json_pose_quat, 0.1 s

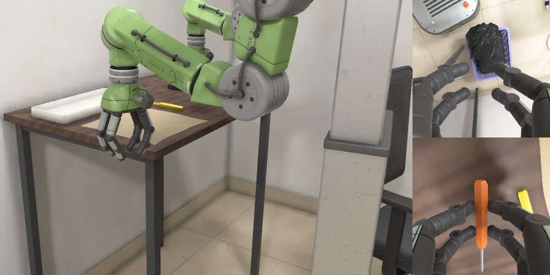R 446 -489 61, 0 0 -100, 54 84 0, 11, tips 18 -13 146, 18 14 146, -18 14 146, -18 -14 146. L 349 139 72, 0 0 -100, 45 89 0, 28, tips 18 22 147, 18 -22 147, -18 -22 147, -18 22 147. Base. Camera -157 996 441, 33 -89 -32, -93 -36 3
{"right": {"position": [0.446, -0.489, 0.061], "rotation": [0.001, 0.282, 0.959, -0.002], "gripper": 0.011, "thumb": [0.018, -0.013, 0.146], "index": [0.018, 0.014, 0.146], "middle": [-0.018, 0.014, 0.146], "ring": [-0.018, -0.014, 0.146]}, "left": {"position": [0.349, 0.139, 0.072], "rotation": [0.000, 0.230, 0.973, 0.001], "gripper": 0.028, "thumb": [0.018, 0.022, 0.147], "index": [0.018, -0.022, 0.147], "middle": [-0.018, -0.022, 0.147], "ring": [-0.018, 0.022, 0.147]}, "base": [0.000, 0.000, 0.000]}

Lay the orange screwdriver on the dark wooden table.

{"right": {"position": [0.447, -0.460, 0.062], "rotation": [0.001, 0.134, 0.991, -0.002], "gripper": 0.000, "thumb": [0.018, -0.001, 0.141], "index": [0.018, -0.004, 0.138], "middle": [-0.018, -0.005, 0.138], "ring": [-0.018, 0.005, 0.138]}, "left": {"thumb": [0.018, 0.023, 0.147], "index": [0.018, -0.022, 0.146], "middle": [-0.018, -0.022, 0.146], "ring": [-0.018, 0.022, 0.146]}}
